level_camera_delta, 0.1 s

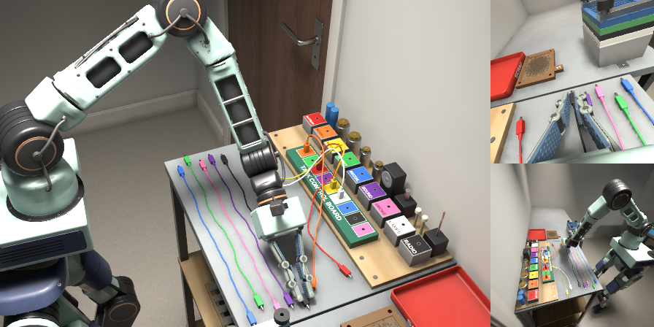R 113 985 708, 30 58 -76, -93 -1 -38, 11. Base. Camera 1009, 0 67 74, 100 0 0

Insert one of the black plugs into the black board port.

R501489502502502499489
